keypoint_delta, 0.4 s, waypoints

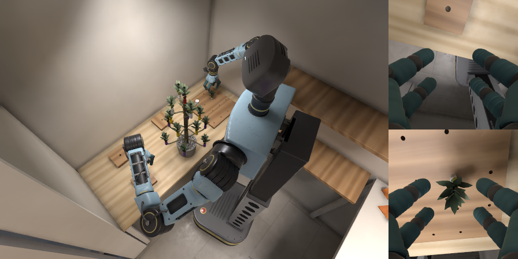R 130 1076 1072, 0 100 0, 78 0 62, 46, tips 18 -31 131, 19 31 131, -19 32 131, -19 -31 131. L -233 956 425, 0 100 0, 50 0 87, 39, tips 19 28 131, 19 -28 131, -19 -28 131, -19 28 131. Base. Camera 1201, 1 83 56, 100 -1 0

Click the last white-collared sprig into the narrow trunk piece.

R512575485494501499502501504t500500500i500501500m500500500r500500500 L500500500502500504498500496t500500500i500500501m500500501r500500500 B500500500
